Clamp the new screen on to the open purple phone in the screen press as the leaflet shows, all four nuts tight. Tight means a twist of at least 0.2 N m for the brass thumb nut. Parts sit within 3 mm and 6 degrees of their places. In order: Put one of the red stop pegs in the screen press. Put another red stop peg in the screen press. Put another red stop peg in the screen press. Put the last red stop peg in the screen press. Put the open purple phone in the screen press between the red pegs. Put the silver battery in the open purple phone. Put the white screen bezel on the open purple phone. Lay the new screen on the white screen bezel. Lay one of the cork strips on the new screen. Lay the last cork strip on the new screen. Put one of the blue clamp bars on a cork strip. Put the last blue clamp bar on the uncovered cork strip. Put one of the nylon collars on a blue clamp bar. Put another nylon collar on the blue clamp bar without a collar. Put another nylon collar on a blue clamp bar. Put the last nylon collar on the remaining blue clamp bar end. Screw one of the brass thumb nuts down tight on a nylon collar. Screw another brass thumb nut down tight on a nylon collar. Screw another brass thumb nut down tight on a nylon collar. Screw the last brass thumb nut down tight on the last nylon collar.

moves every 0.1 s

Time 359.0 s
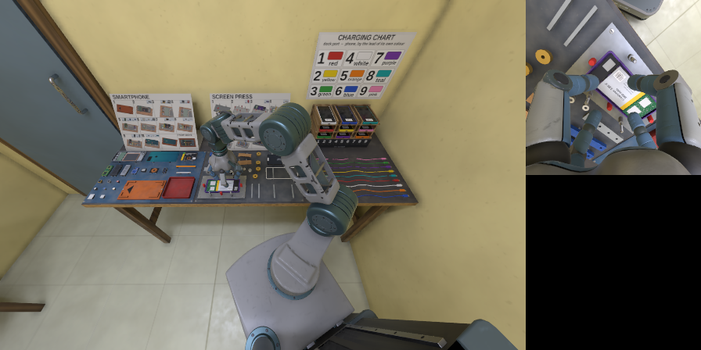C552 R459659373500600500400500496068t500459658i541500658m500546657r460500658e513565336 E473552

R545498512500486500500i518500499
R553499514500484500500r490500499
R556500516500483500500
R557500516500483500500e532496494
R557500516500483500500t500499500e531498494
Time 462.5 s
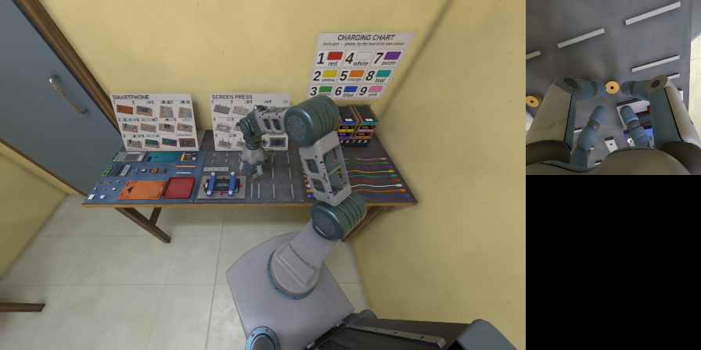C552 R489664387500600499412499452036t500472658i528500658m500528658r472500658e528561339 E473552

R502510501501497499500
hold
R500500500500500500500
hold
R500500500
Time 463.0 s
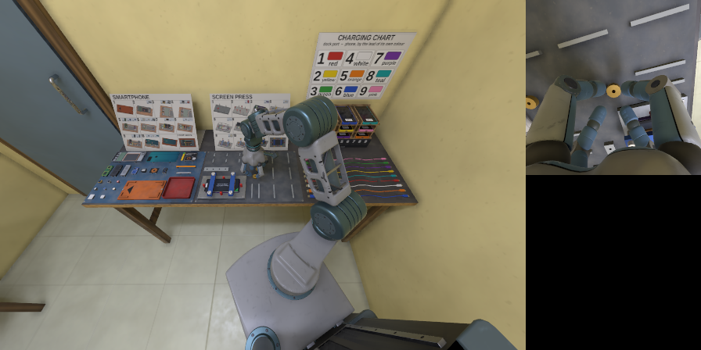C552 R490667388500600500414500449036t500472658i528500658m500528658r472500658e528562340 E473552

R499501499
R499504499
R500508500
R501514500
R500517500
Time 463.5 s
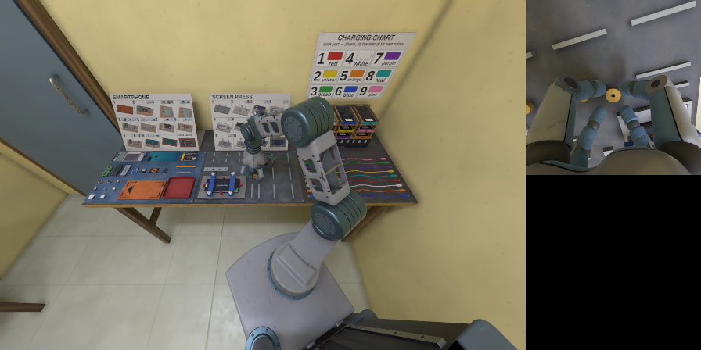C552 R490671387500600500414500449036t500472658i528500658m500528658r472500658e526563341 E473552

R500514500
R500509500
R500504500
hold
R500500500
hold
Rt500505500i494500500m500495500r505500500
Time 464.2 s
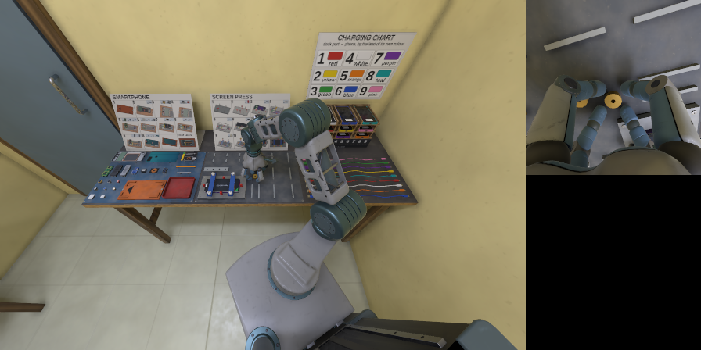C552 R490675387500600500414500449036t500472658i528500658m500528658r472500658e525565343 E473552

hold
Rt500505500i494500500m500495500r505500500
Rt500505500i494500500m500495500r505500500
Rt500505500i494500500m500495500r505500500
Rt500505500i499500500m500495500r505500500
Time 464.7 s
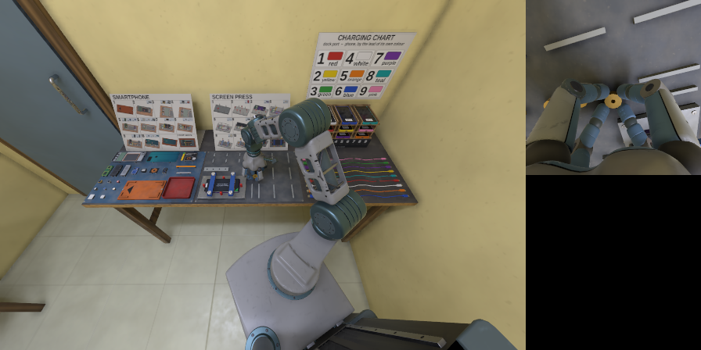C552 R490675387500600500414500449024t500479658i521500658m500522658r478500658e525565343 E473552

Rt500503498i494500497m500495498r505500498
Rt500506496i488500493m500489494r510500494
Rt500508495i486500493m500487493r512500493
Rt500507497i489500495m500489495r511500495
R500497500m500490495
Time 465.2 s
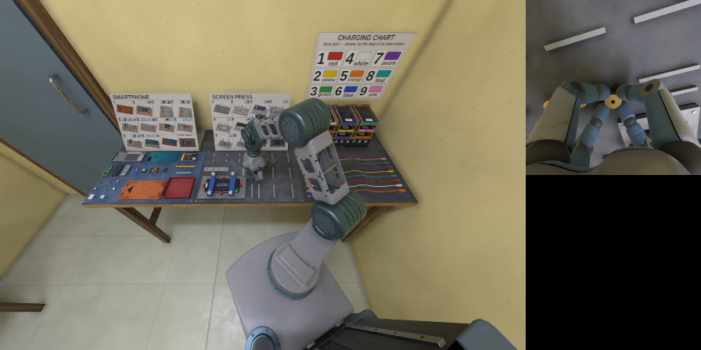C552 R490675387500600500414500449021t500480657i519500657m500520657r479500657e525565343 E473552

R499489500500499500500
R496479500500493500500t500506497
R487467500500480500500
R478464499500467500500
R472474498500457500500t500507497i488500494m500488494r512500494
